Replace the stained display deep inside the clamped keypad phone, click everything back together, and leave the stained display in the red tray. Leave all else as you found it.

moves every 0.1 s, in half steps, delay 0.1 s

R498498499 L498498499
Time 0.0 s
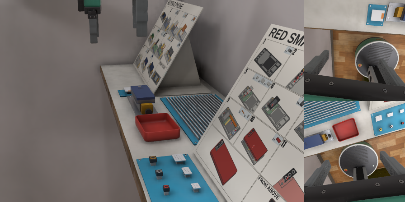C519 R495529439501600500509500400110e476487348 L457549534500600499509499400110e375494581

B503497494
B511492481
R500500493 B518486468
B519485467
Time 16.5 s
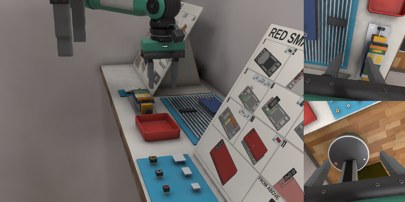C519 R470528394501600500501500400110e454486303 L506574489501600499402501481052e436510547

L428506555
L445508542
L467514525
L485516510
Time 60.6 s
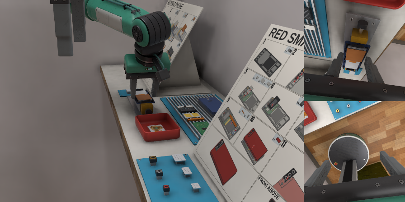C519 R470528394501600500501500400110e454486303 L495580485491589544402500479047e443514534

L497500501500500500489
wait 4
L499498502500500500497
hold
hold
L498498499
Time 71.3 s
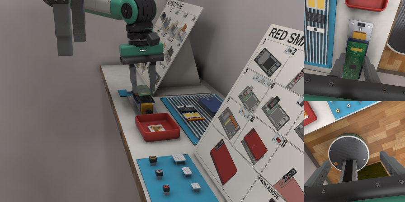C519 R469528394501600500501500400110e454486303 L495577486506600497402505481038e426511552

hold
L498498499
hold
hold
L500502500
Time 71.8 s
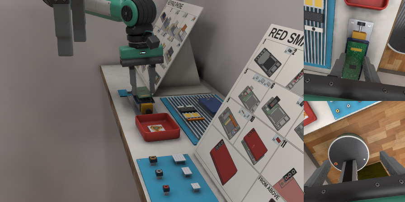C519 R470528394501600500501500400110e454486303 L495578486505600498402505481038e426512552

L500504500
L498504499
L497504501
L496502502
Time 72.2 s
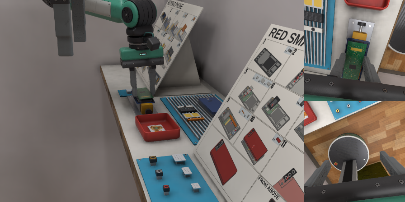C519 R470528394501600500501500400110e454486303 L495579486505600498402505481038e426512551

L495500501
L494500503
L494500503499500502500
L496500502501498505500
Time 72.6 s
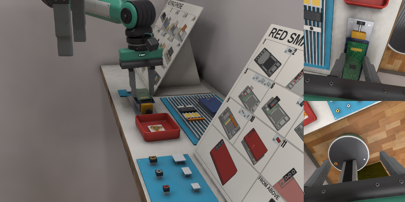C519 R470528394501600500501500400110e454486303 L495580486505600498402505481038e425512552

L496502502502498508500
L496502502
L497502501501500505500
hold
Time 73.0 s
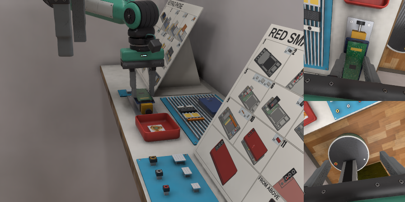C519 R470529394501600500501500400110e454486303 L495580486501600499402501480038e426512551

L500500500501500503509
L500500500500500500500
hold
hold
hold
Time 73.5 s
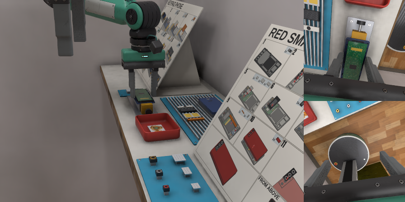C519 R470528394501600500501500400110e454486303 L495580486500600499402500480047e427512550

hold
L498488499
L500478500500500500505
L515472497
L535474492
L563482488
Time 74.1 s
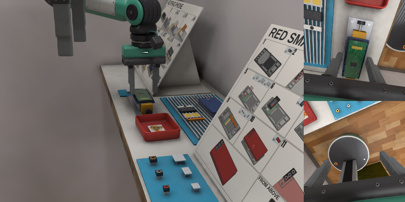C519 R470528394501600500501500400110e454486303 L496577486500600499402500480052e428512550

L585490485
L596502482
L591512483501502498500
L569528489
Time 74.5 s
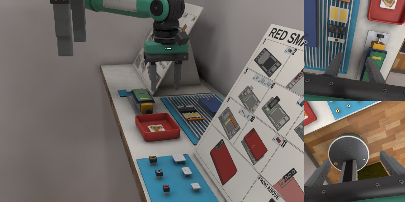C519 R470528394501600500501500400110e454486303 L512575483499600499402499480052e440511542

L543538493
L518540497
L504530500
L499516502
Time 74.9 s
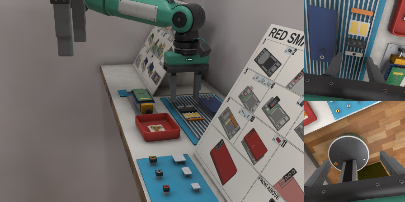C519 R470528394501600500501500400110e454486303 L523582481500600499402500481052e447512533

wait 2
L497498501
hold
L497502501
L498504499500498500500
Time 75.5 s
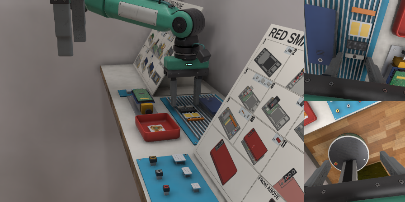C519 R470528394501600500501500400110e454486303 L523585481500600499402500481052e447512533

L498506499
L498506499
L497504501
hold
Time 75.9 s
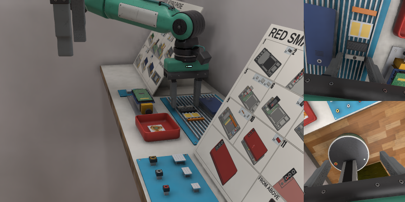C519 R470528394501600500501500400110e454486303 L523586481500600500402500480052e447513532

hold
L498498499500500500480
hold
hold
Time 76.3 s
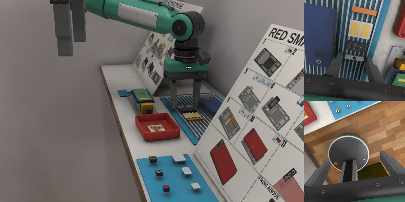C519 R470528394501600500501500400110e454486303 L523587481500600500402500480042e447513532

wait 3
L497490501
L497480501
L496468502
L490458506
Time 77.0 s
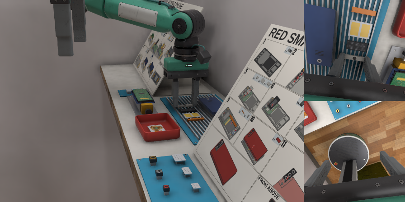C519 R470528394501600500501500400110e454486303 L523585481500600499402500480042e447513533

L475452515
L454454527
L432468541
L414482552
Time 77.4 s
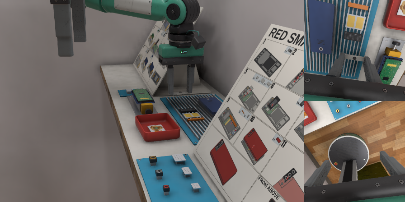C519 R470529394501600500501500400110e454486303 L519576484501600500402501480042e443511540

L407494557
L407500557
L419506548e442476559
L438508535
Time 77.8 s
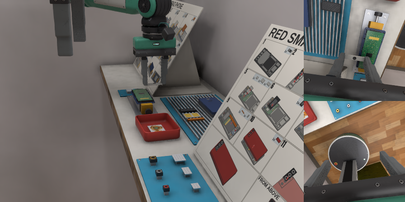C519 R469528394501600500501500400110e454486303 L500574495501600499402500480042e428508555

L465514521
L483516509
L495510501
L498504499
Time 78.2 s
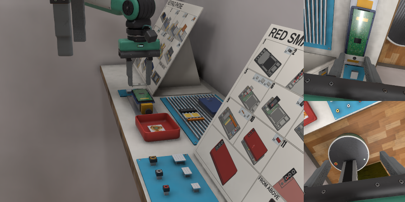C519 R470528394501600500501500400110e454486303 L492577501500600499402500480042e422505561

hold
L498498499
hold
L497500501
L499504502
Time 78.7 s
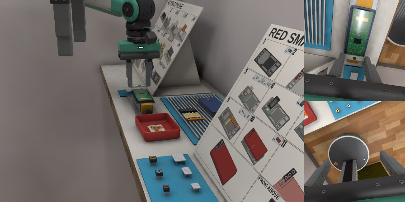C519 R470528394501600500501500400110e454486303 L492577501500600499402500480042e422505561

L500508500
L498508499
L498510499
L498512499
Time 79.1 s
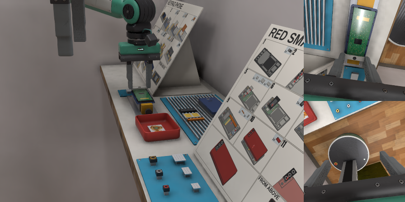C519 R470528394501600500501500400110e454486303 L492579501500600499402500480042e422506560

L497512501
L497514501
hold
hold
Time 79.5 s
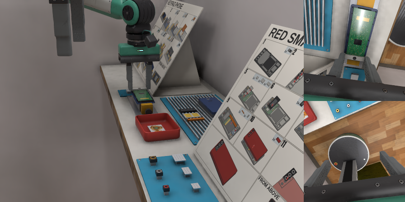C519 R469528394501600500501500400110e454486303 L492580501500600499402500480042e422506560

L497508501
L497504501500500500510
hold
hold
hold
